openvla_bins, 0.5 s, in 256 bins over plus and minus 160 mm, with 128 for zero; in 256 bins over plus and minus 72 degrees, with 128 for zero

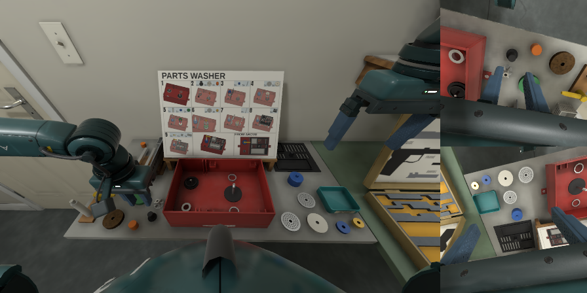R 269 -8 278, 0 74 67, -100 0 0, 110. L -212 145 394, -1 74 67, -100 -1 0, 31. Base. Head 0 42. Camera 478, 0 -74 -67

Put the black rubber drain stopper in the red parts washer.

128 128 128 128 128 128 255 129 145 143 128 128 128 73 128 128 128 128 128
